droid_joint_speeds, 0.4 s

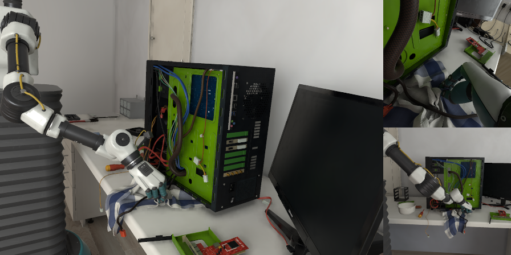R joints -11 47 72 14 -33 89, 368 -638 761, 35 13 -93, 33 -94 0, 0, tips 14 38 125, 24 49 125, 6 50 125, -10 43 56, -22 42 51. Torso joints 383. Camera -17 -1414 1188, 52 83 -21, 85 -52 6

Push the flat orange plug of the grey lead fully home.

[0.00, 0.00, 0.00, 0.00, 0.00, 0.00, 0.69, -0.005, -0.091, 0.019, 0.007, 0.079, 0.010, 0.001, 0.075, 0.013, -0.001, -0.007, 0.018, 0.002, -0.006, 0.020, 0.000]
